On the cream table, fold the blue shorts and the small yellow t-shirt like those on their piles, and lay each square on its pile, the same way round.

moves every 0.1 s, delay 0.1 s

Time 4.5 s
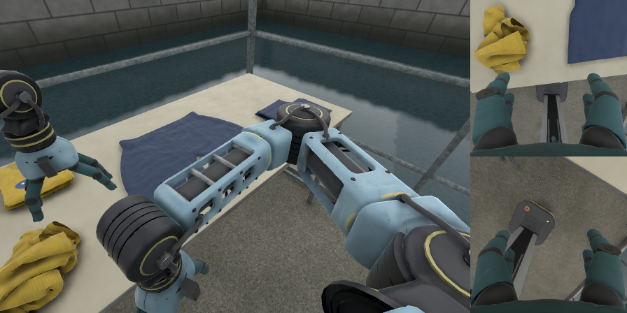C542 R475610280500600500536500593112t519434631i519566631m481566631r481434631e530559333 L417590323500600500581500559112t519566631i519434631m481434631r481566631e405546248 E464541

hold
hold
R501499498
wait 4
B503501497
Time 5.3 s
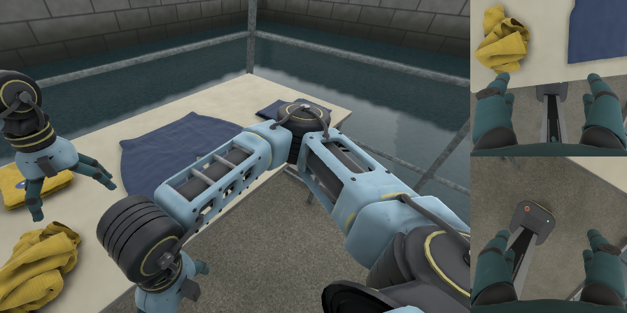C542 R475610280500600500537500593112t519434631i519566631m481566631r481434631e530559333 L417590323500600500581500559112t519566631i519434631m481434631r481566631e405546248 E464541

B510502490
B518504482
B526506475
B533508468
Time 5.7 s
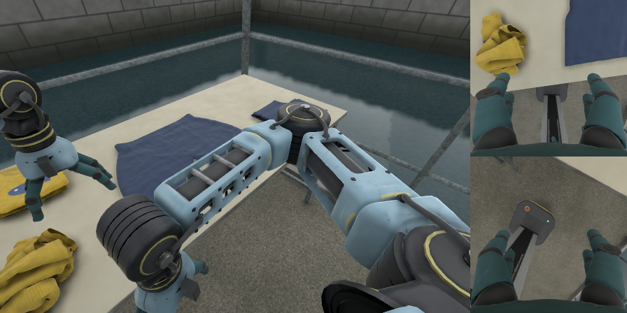C541 R475610280500600500537500593112t519434631i519566631m481566631r481434631e529559333 L416590323500600500581500559112t519566631i519434631m481434631r481566631e405546247 E464541

B540510461
B545511455
B550511451
B554511448
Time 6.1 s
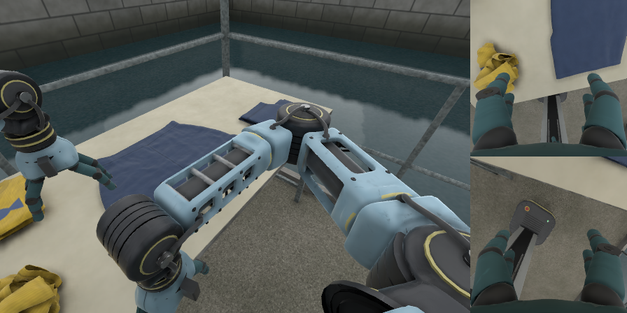C542 R475610280500600500537500593112t519434631i519566631m481566631r481434631e530559332 L417590323500600500581500559112t519566631i519434631m481434631r481566631e406546245 E464541

B557512445
B559512442
B559512442
B558512443
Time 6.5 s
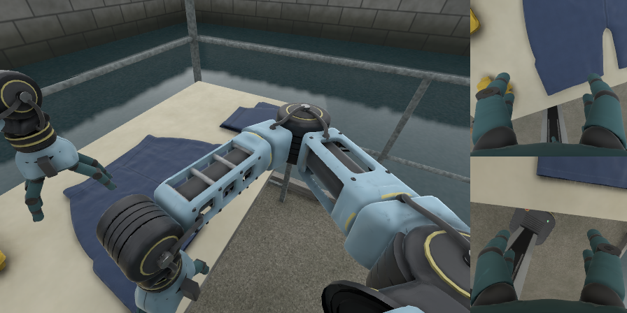C542 R475610280500600500537500593112t519434631i519566631m481566631r481434631e530559331 L417590323500600500581500559112t519566631i519434631m481434631r481566631e407546244 E464541

B556512445
B554512447
B550511451
B545510456
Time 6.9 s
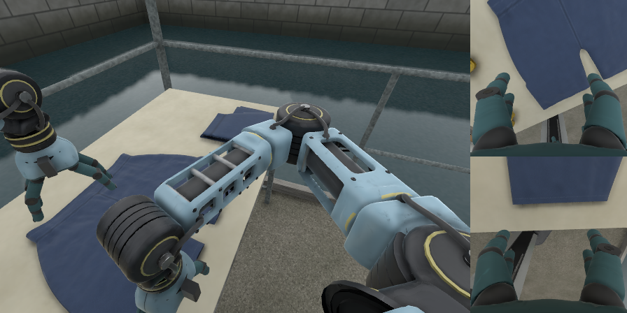C542 R475610280500600500537500593112t519434631i519566631m481566631r481434631e530559331 L417590323500600500581500559112t519566631i519434631m481434631r481566631e407546244 E464541

B539509462
B533507468
B525506475
B517504482
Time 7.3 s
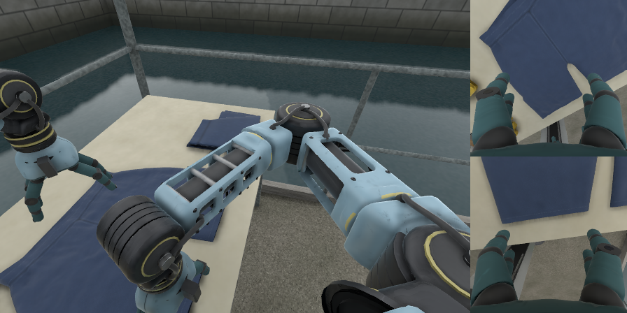C542 R476610279500600500537500593112t519434631i519566631m481566631r481434631e530559331 L417590322500600500581500558112t519566631i519434631m481434631r481566631e406545245 E464541

B509503490
hold
hold
hold
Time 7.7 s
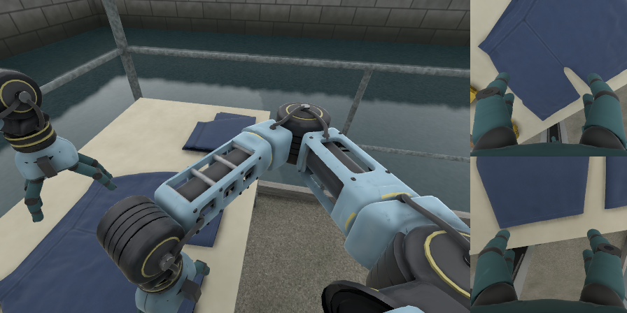C542 R475610279500600500537500593112t519434631i519566631m481566631r481434631e530559332 L417590322500600500581500559112t519566631i519434631m481434631r481566631e405545247 E464541

hold
hold
hold
hold
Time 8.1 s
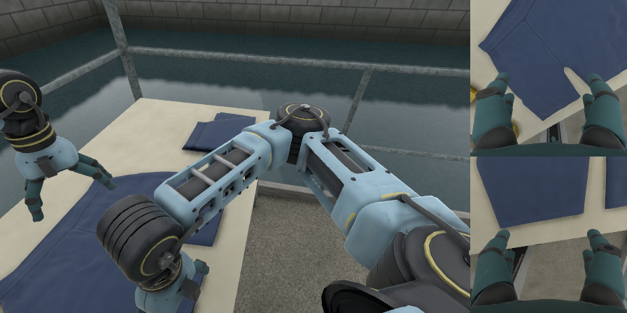C542 R475610280500600500537500593112t519434631i519566631m481566631r481434631e530559332 L417590323500600500581500559112t519566631i519434631m481434631r481566631e405546248 E464541

hold
R499500496t500506500i500494500m500494500r500506500 L496502495500499500500t500494500i500506500m500506500r500494500
R498500493t500512500i500488500m500488500r500512500 L490506492500497500500t500488500i500512500m500512500r500488500
R495501488t500512500 L482511488500495500500t500488500i500512500m500512500r500488500
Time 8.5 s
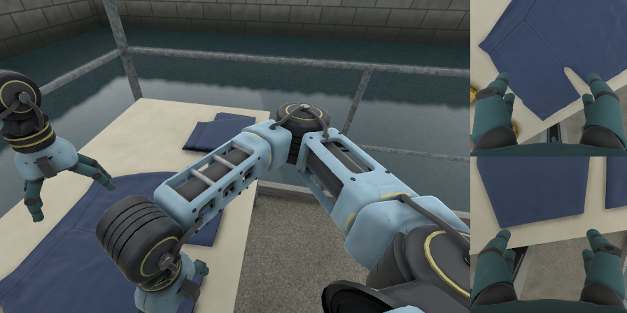C542 R475610279500600500537500593110t519437631i519563631m481563631r481437631e529559332 L416591322500600500581500559111t519563631i519436631m481436631r481564631e404546248 E464541

R493501484500499500500t500511500i500489500m500489500r500511500 L477514484500493500500t500489500i500511500m500511500r500489500
R492503481t500511500i500489500m500489500r500511500 L474516482500492500500t500489500i500511500m500511500r500489500
R493504481t500511500i500489500m500489500r500511500 L474517481500491500500t500489500i500511500m500511500r500489500
R493505482t500511500i500489500m500489500r500511500 L474518482500491500500t500489500i500511500m500511500r500489500
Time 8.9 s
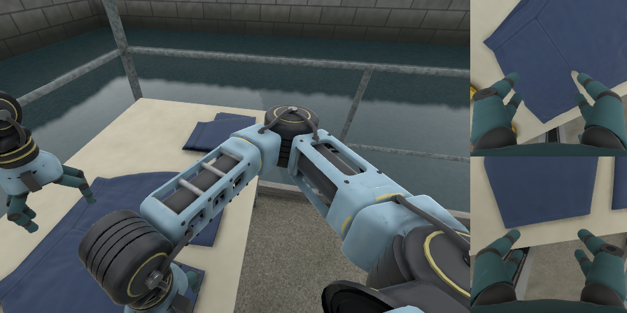C542 R473611274500600500536500593078t519454631i519548632m481548632r481452632e523560331 L408596317500600500575500566079t519546631i519452631m481452631r481548631e398549241 E464541

R493506483500499500500t500511500i500489500m500489500r500511500 L474519483500491500500t500489500i500511500m500511500r500489500
R493507483t500511500i500489500m500489500r500511500 L475520484500492500500t500489500i500511500m500511500r500489500
R493508483t500511500i500489500m500489500r500511500 L475521485500492500500t500488500i500511500m500511500r500489500
R494509483t500505500i500489500m500489500r500511500 L476521485500492500500t500495500i500511500m500511500r500489500
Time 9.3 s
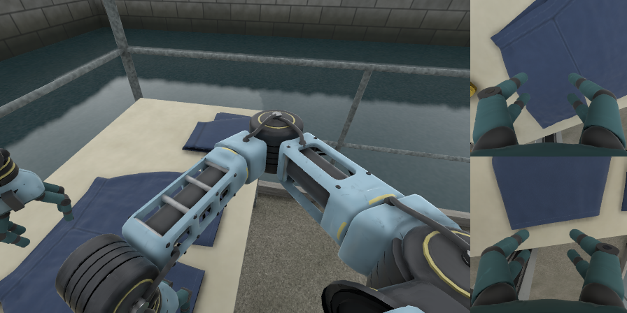C542 R470613269500600500535500594056t519465631i519538632m481538632r481462632e518560329 L400602312500600500569500573057t519535631i519462631m481462631r481538631e394551236 E464541

R494510483t500505500i500495500m500495500r500505500 L476521485500491500500t500495500i500505500m500505500r500495500
R494510483500499501500t500501499 L477522486500491501500i500505500m500505500r500495500
R494511484t500507498i500492498m500492498r500508498 L477522487500491501500t500493498i500507498m500507498r500493498
R493512485t500501499i500498499m500498499r500502499 L477522487500492501500t500499499i500502499m500502499r500498499
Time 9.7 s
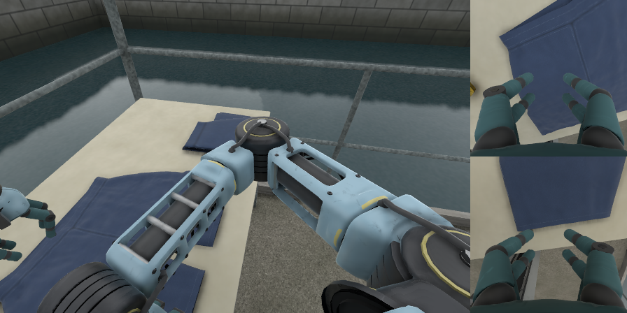C542 R468616263500600500535500594044t519471631i519531632m481531632r481469632e512562326 L391610308500600500561500579043t519529631i519470632m481470632r481530632e391554231 E464541

R494513485500499500500t500505499i500491498m500491498r500509498 L477522488500492500500i500501500m500501500r500499500
R494513485t500498501i500501500m500501500r500499500 L477523488500492500500t500502501
R494513485t500499501 L478524488500492500500
R494514485r500497501 L479524489500491500500
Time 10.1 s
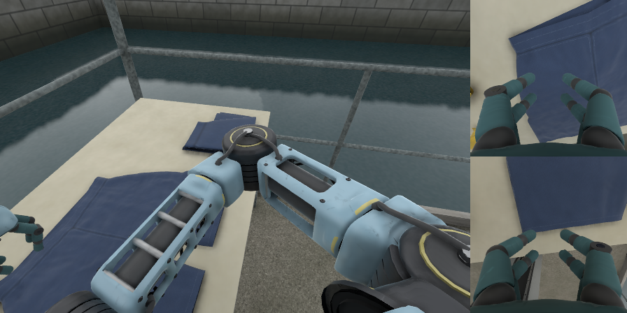C542 R465621258500600500534500594035t519473630i519525630m481525630r481475630e507564322 L383618304500600500553500585040t519528631i519472631m481472631r481528631e389558228 E464541

R495515486500499501500 L479524490500492501500
R495518486 L480524491500492501500
R495521487 L480525491500493501500
R495525487500499500500 L481526491501493500500
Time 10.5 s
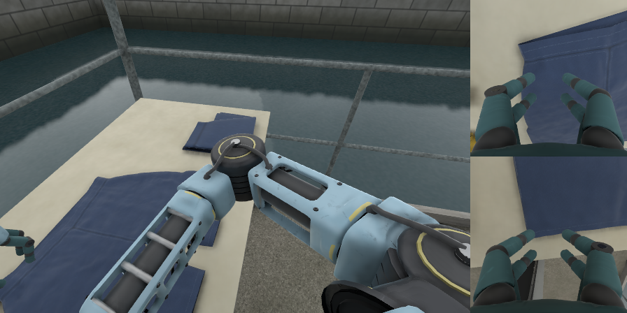C542 R463626254500600500533500594039t519472631i519528631m481528631r481472631e503567319 L376626300500600500545500589040t519528631i519472631m481472631r481528631e388561226 E464541

R495527488 L481527492501493500500
R496525490500499500500 L484523493500494500500
R497520492 L489518495500496501500
R499512495500499501500 L494510498
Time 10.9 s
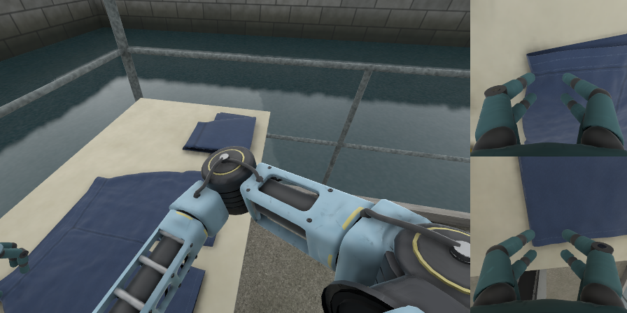C542 R461635250501600501532499595039t519472631i519528631m481528631r481472631e500571315 L370635298501600500538500593040t519528631i519472631m481472631r481528631e388565225 E464541

L498504499500499501500
R501501499
hold
hold
hold
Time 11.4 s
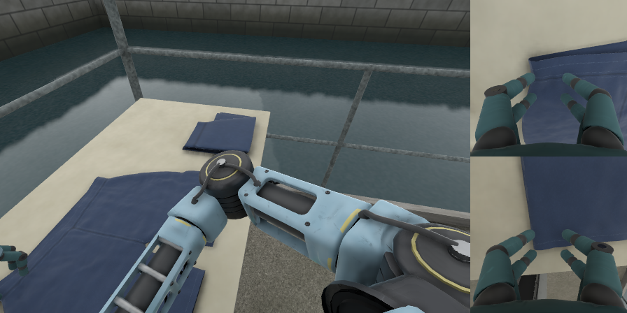C542 R461637249500600501531499595039t519472631i519528631m481528631r481472631e499572313 L368637298500600500537500593040t519528631i519472631m481472631r481528631e389566225 E464541

L502499499
L503498499
R502500501
hold
L502499500
hold
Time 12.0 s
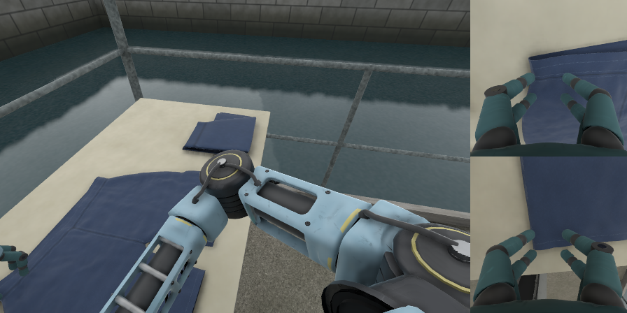C542 R461637249500600501531499595039t519472631i519528631m481528631r481472631e500572314 L368637298500600500537500593040t519528631i519472631m481472631r481528631e388566225 E464541

hold
R501499499
R500502499 L501501499
R499506498 L501506499
R498512497500499500500 L500511499
R498516496 L500516499
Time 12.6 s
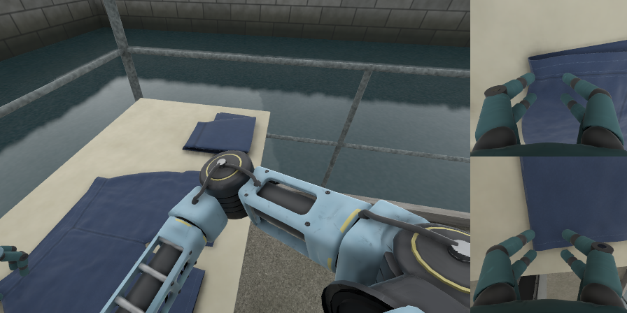C542 R460638249500600501531499595039t519472631i519528631m481528631r481472631e499573313 L368638298500600500537500593040t519528631i519472631m481472631r481528631e388566225 E464541

R498516497499498500500 L500516499
R499514498 L501513499
R500510499 L501510500
R501508499 L501507500
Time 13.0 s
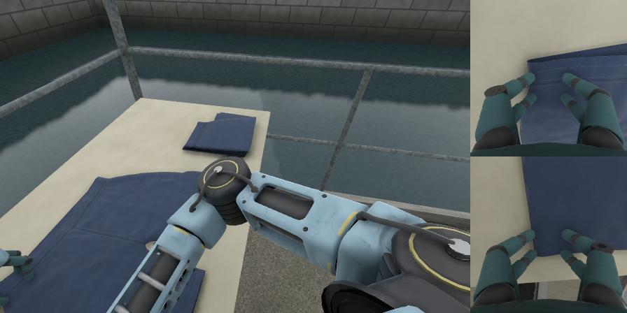C542 R459643248501600500530500595039t519472631i519528631m481528631r481472631e499575312 L368643297500600500536500593040t519528631i519472631m481472631r481528631e390569226 E464541

R501505499 L501505500
R501503500
R501501500
hold
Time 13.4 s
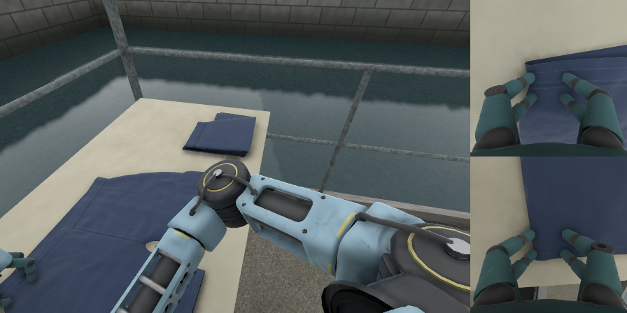C542 R459646248500600500530500596039t519472631i519528631m481528631r481472631e499576311 L368645298500600500537500593040t519528631i519472631m481472631r481528631e390570227 E464541

hold
R501501500 L502501499
R501503500i500500501 L502502499
Rm500501501
Ri500501501
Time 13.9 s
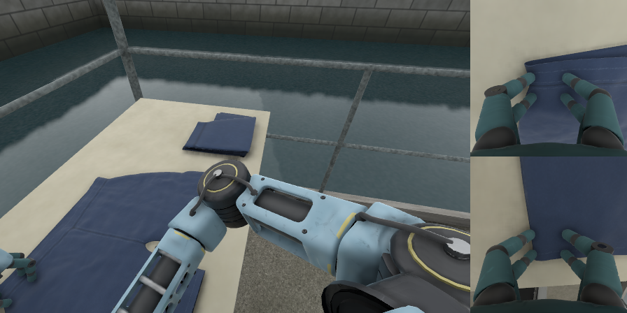C542 R459646248500600500530500596039t519472631i519528631m481528631r481472631e499576311 L368646298500600500537500593040t519528631i519472631m481472631r481528631e390570227 E464541

hold
L501501500
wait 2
R502502502t500505500i500495500m500495500r500505500 L502501501t500495500i500505500m500505500r500495500
R502502504 L502501503
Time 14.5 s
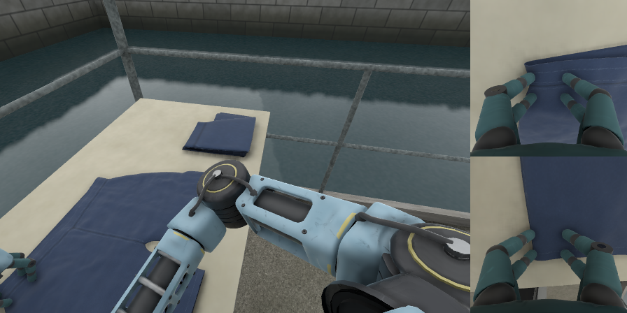C542 R459646248500600500529500596039t519472631i519528631m481528631r481472631e498576311 L368646298500600500537500593040t519528631i519472631m481472631r481528631e390570227 E464541

R503502505t500505500r500505500 L503501504t500495500i500505500m500505500r500495500
R503502505t500505500i500495500m500495500r500505500 L503501505t500495500i500506500m500506500r500495500
R502502504t500505500i500496500m500496500r500505500 L503500504t500495500i500506500m500506500r500495500
R502501504t500505500i500496500m500496500r500505500 L503500504t500495500r500495500
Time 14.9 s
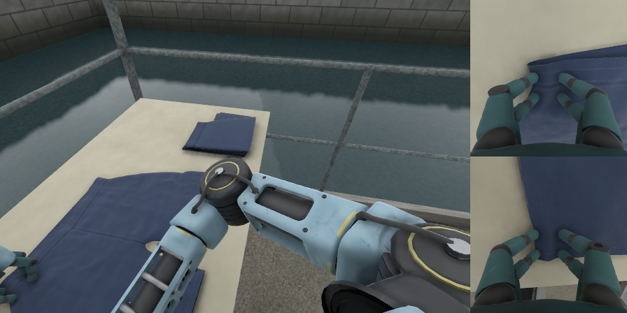C542 R459646249500600500529500596027t519478631i519522631m481522631r481478631e499576312 L368646299500600500537500593028t519522631i519477631m481478631r481522631e390570228 E464541

R502501504t500505500i500496500m500496500r500505500 L503500504t500495500i500506500m500506500r500495500
R502501504t500505500i500496501m500496501r500505500 L503500503t500495500i500506500m500506500r500495500
R502501504t500505500i500497501m500496501r500505500 L503500503t500495500i500506500m500506500r500495500
R502501503t500505500i500497501m500497501r500505500 Lt500495500i500506500m500506500r500495500
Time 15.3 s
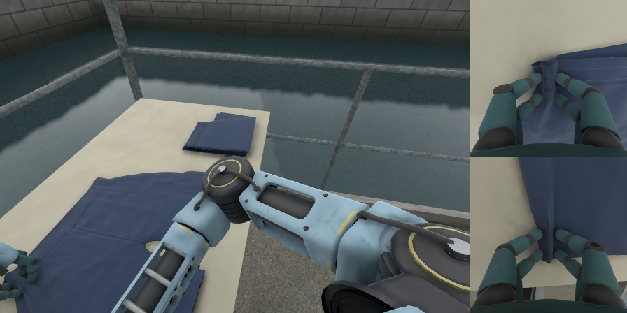C542 R460646251500600500529500596016t519484631i519517631m481517631r481483631e500576313 L369646300500600500537500593017t519516631i519483631m481483631r481516631e391570230 E464541

R502501502t500505500i500496500m500496500r500505500 L502500502t500495500i500506500m500506500r500495500
R502501502t500505500i500496500m500495500r500505500 Lt500495500i500506500m500506500r500495500
Rt500505500i500496500r500505500 L502500501t500495500i500506500m500506500r500495500
Rt500506500i500496500m500496500r500505500 Lt500494500i500506500m500507500r500495500
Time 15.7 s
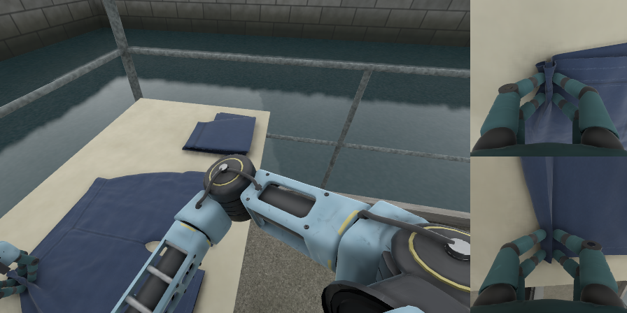C542 R460646251500600500529500596008t519489631i519513631m481513631r481488631e501575314 L369646301500600500537500593007t519512631i519489632m481489632r481512631e392570230 E464541

Rt500506500i500495500m500495500r500506500 Lt500494499i500507499m500507499r500494499
Rt500507499m500495500r500506499 Lt500499499i500508499m500508499r500494499
Rt500502499i500499500m500494500r500507500 Lt500499499i500503498m500509498r500493499
Rm500493499r500507499 Lt500496499i500506498m500506498r500496499
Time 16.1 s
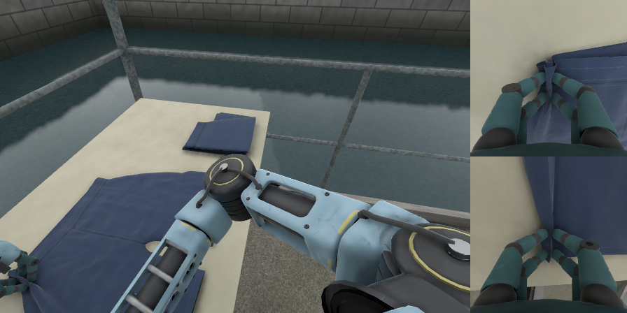C542 R460645252500600500529500596004t519493632i519513632m481511632r481491632e501575314 L369645301500600500536500593005t519512632i519491633m481491633r481510632e392570231 E464541

Rm500497499r500508499 Lt500487495i500517491m500517491r500484492
Rt500508497i500490496m500490495r500510495 Lt500479490i500528483m500528482r500473483
Rt500516492i500478489m500478488r500522487 Lt500475486i500535476m500535475r500466477
Rt500522488i500468481m500467480r500532478 Li500534477
Rt500522486i500467479m500466477r500533476
Rm500466478
R501498502t500522487 L501499500
R502491504 L501495501500499500500
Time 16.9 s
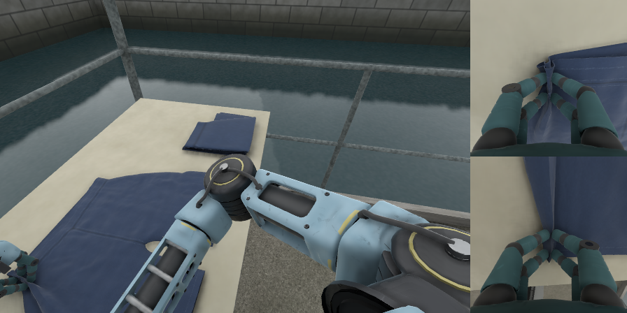C542 R460646252500600500529500596000t518495631i519511631m481510632r481493632e501575314 L369645301500600500536500593002t519510631i519492632m481492633r481509632e392570231 E464541

R502480508 L502489503
R504468512501499500500 L503482505500498500500
R505461516 L504477507500498500500
R506459520500498500500 L504476508501497500500
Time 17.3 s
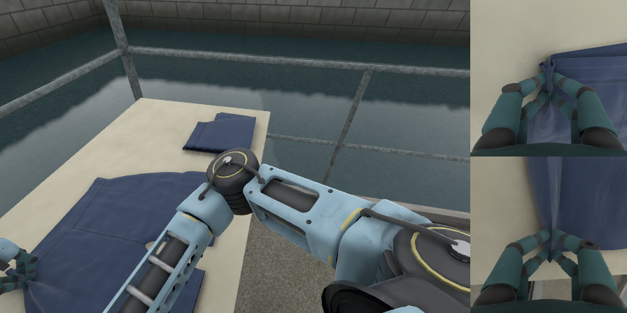C542 R461640254500600500529500596000t518495631i519511631m481510632r481493632e502572316 L370643302500600500535500594002t519510631i519492632m481492633r481509632e392569231 E464541

R506460522 L504477509502497501500
R506462525500498500500 L504477511503497502500
R506464528500498500500 L504478512503497502500
R507466531501498500500 L505478513504497502500
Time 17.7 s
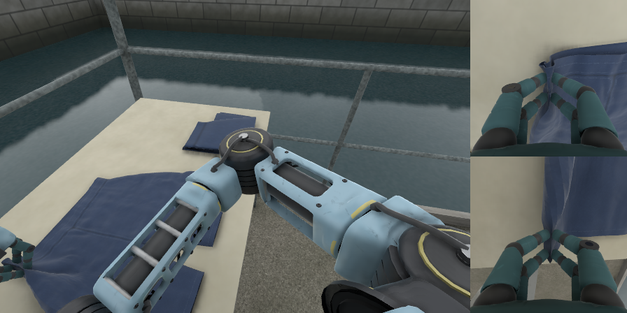C542 R462627261500600500527500596000t518495631i519511631m481510632r481493632e508565322 L370635305499600502532499595002t519510631i519492632m481492633r481509632e392566232 E464541

R508468533500498500500 L505479514504497503500
R509470536500497499500 L505480515504497503500
R508473535 L505482515504497503500
R507479530 L504485513503497502500
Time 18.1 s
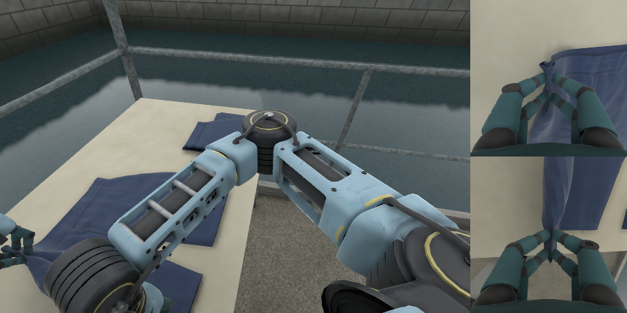C542 R464615272500600500525501597000t518495631i519511631m481510632r481493632e517559328 L372628310496600506529495596002t519510631i519492632m481492633r481509632e392563233 E464541

R505486521501499500500 L503490508
R503493511 L502494504
L501497501501500500500
hold
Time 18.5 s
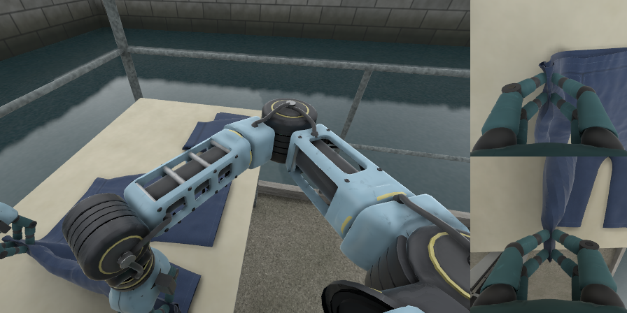C542 R466610280500600500523500597000t518495631i519511631m481510632r481493632e523556331 L372625314494600508527494596002t518510631i519492632m481492632r481509632e393562235 E464541

hold
hold
hold
hold
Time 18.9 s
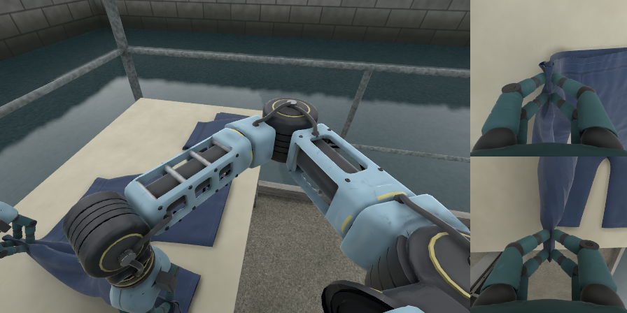C542 R466610281500600500523500597000t518495631i519511631m481510632r481493632e523556331 L372624314495599509527493596002t518510631i519492632m481492632r481509632e393562235 E464541

L501500498
hold
hold
hold
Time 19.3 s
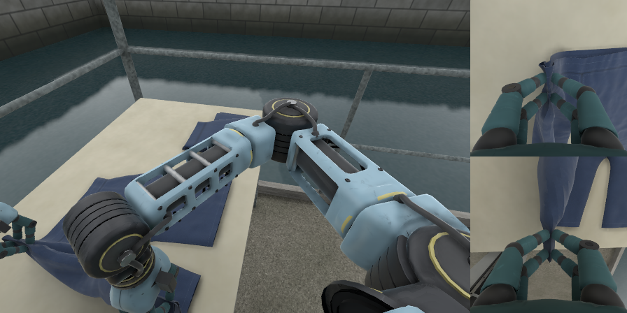C542 R466610281500600500523500597000t518495631i519511631m481510632r481493632e523556331 L372625314494599509527493596002t518510631i519492632m481492632r481509632e393562234 E464541

hold
B502497500
B510490500
B520479500
B531468500
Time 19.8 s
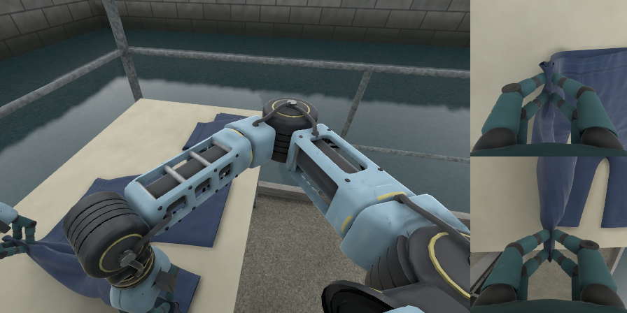C541 R466610281500600501523499597000t518495631i519511631m481510632r481493632e524556332 L372624314495599509527492596002t518510631i519492632m481492632r481509632e393562236 E464541

B538459500
B542455500
B542455500
B540459500
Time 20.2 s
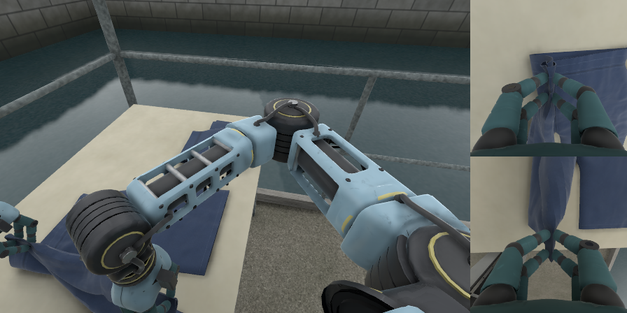C542 R466610281500600500523500597000t518495631i519511631m481510632r481493632e524556331 L372625314495599509527493596002t518510631i519492632m481492632r481509632e393562235 E464541

B534465500
B524474500
B513485500
hold
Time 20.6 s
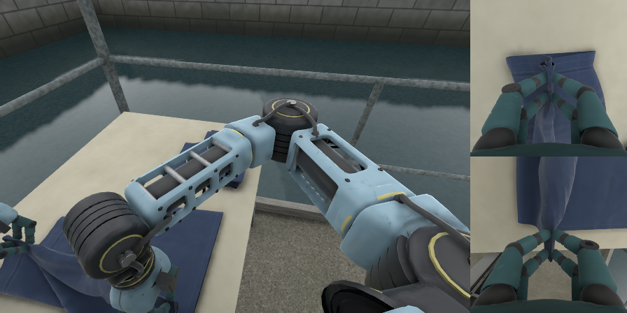C542 R466610280500600500523500597000t518495631i519511631m481510632r481493632e523556329 L372625313494599508527493596002t518510631i519492632m481492632r481509632e393561232 E464541

hold
hold
hold
hold
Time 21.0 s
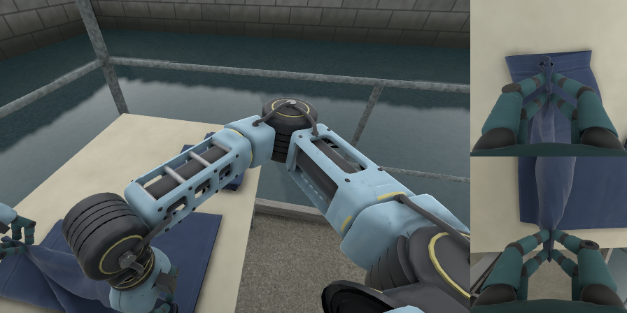C541 R466609281500600500523500597000t518495631i519511631m481510632r481493632e523556332 L372624314494599509527493596002t518510631i519492632m481492632r481509632e393562235 E464541

R502500502
hold
hold
hold
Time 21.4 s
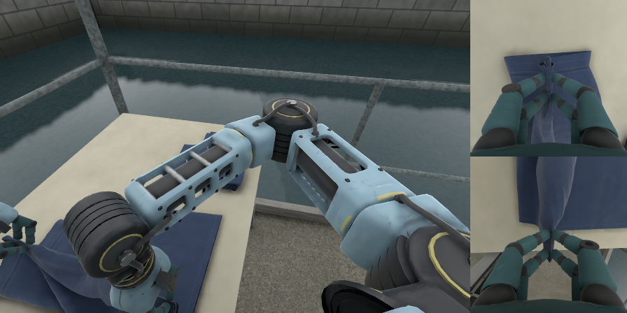C542 R466610281500600500523500597000t518495631i519511631m481510632r481493632e523556330 L372625314495599509527493596002t518510631i519492632m481492632r481509632e393562234 E464541

hold
hold
hold
hold
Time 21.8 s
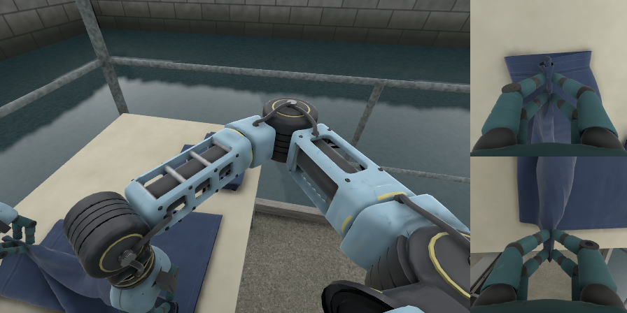C542 R466610281500600500523500597000t518495631i519511631m481510632r481493632e523556331 L372625314495599509527493596002t518510631i519492632m481492632r481509632e393562234 E464541

L501499498
L501499497 B501499500
L500499495 B502498500
L500499494 B503496500
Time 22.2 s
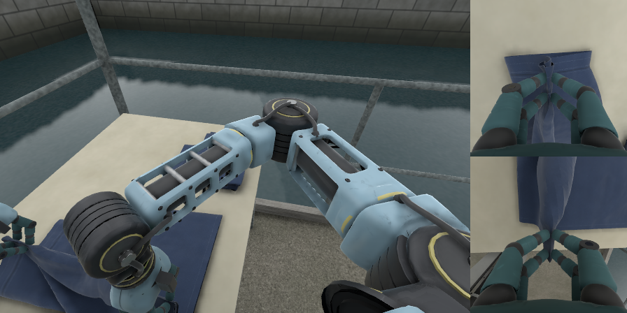C542 R466610281500600500523500597000t518495631i519511631m481510632r481493632e523556331 L372625314494599509527493596002t518510631i519492632m481492632r481509632e393562234 E464541

L500499493 B504495500
L500499491 B505494500
L499499490 B506494500
L499499488 B507493500
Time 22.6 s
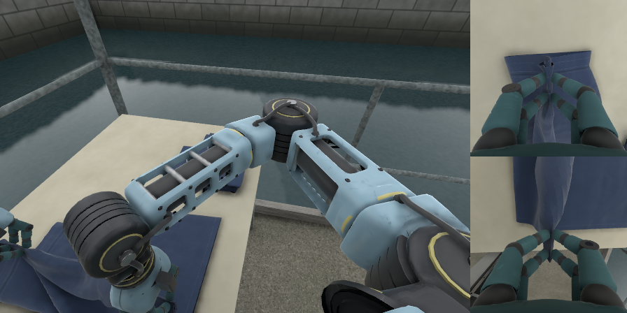C542 R466610281500600500523500597000t518495631i519511631m481510632r481493632e523556330 L372625311494599509527493596002t518510631i519492632m481492632r481509632e391562231 E464541

L498499486 B508492500
L498499485 B509491500
L498499484 B509490500
L498499483 B510489500
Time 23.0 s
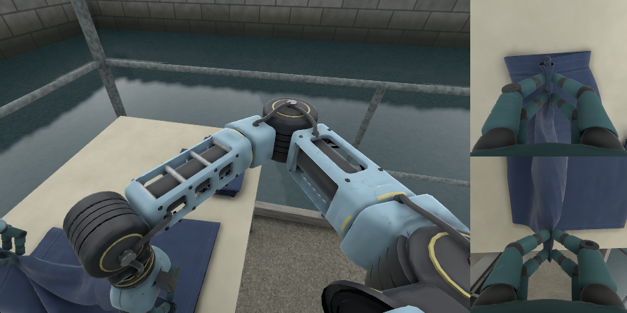C542 R466610281500600500523500597000t518495631i519511631m481510632r481493632e523556330 L371625307494599509527493596002t518510631i519492632m481492632r481509632e389561227 E464541

L498499481 B510489501
L498499481 B511489501
L497499480 B511488500
L497499479 B512487500
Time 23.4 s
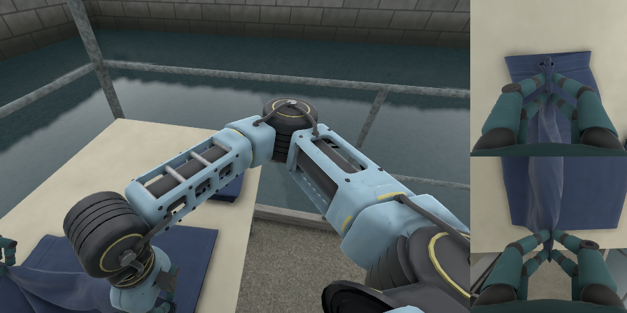C542 R466610281500600500523500597000t518495631i519511631m481510632r481493632e523556330 L370625301494599509527493596002t518510631i519492632m481492632r481509632e386561220 E464541

L497499479 B512487500
L497499479 B512487500
L497499478 B512487500
L497499478 B512487500
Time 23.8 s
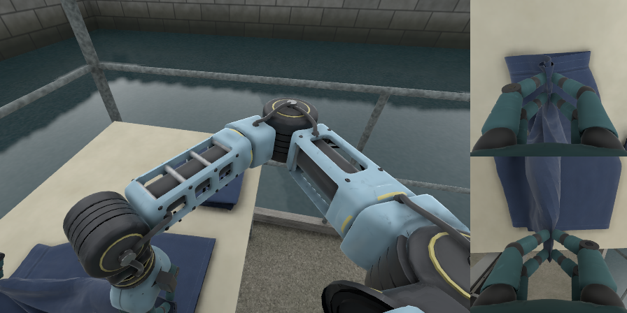C542 R466610281500600500523500597000t518495631i519511631m481510632r481493632e523556330 L368625294494599509527493596002t518510631i519492632m481492632r481509632e384561213 E464541

L497499478 B512487500
L497499479 B512487500
L497499479 B512487501
L497499480 B512488501
